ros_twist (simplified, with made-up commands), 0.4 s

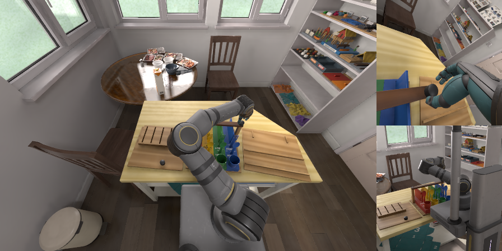R 502 -141 187, 0 0 -100, 63 -78 0, 41, tips 13 12 104, 18 66 105, 4 66 105. Base. Head 0 52. Camera 15 159 751, 62 0 -78, 0 -100 0

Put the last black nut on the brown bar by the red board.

twist: {linear: {x: 0.033, y: 0.094, z: 0.021}, angular: {x: 0.05, y: 0.02, z: 0.57}}
gripper: {position: 0.041}
thumb: {thumb_x: 0.000, thumb_y: 0.000, thumb_z: 0.000}
index: {index_x: 0.000, index_y: 0.000, index_z: 0.000}
middle: {middle_x: 0.000, middle_y: 0.000, middle_z: 0.000}
cmd_vel: {linear: {x: 0.000, y: 0.000}, angular: {z: 0.000}}
head: {pan: 0.00, tilt: 0.00}
